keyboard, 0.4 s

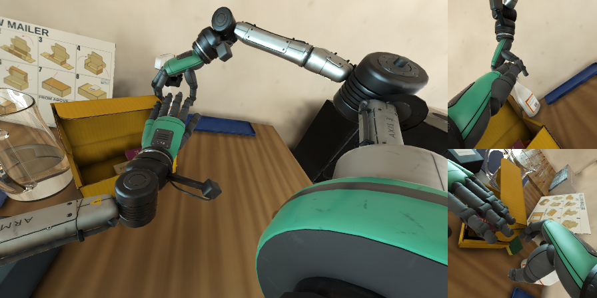R -92 207 463, -1 99 11, -97 1 -23, 65, tips 15 7 125, 23 87 125, 6 86 125, -10 40 66, -21 40 59. L -61 260 351, -3 65 76, 2 76 -65, 30, tips 55 -104 75, 27 -143 97, 4 -154 102, -18 -145 98, -39 -118 91. Base. Head -49 26. Camera 1155, 14 60 79, 97 -23 0

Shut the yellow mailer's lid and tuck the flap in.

R> d4 w5 x4 thumb 0 5 0 index -1 -9 1 middle 0 -2 0 L> d3 r18 s3 little 0 -2 -3
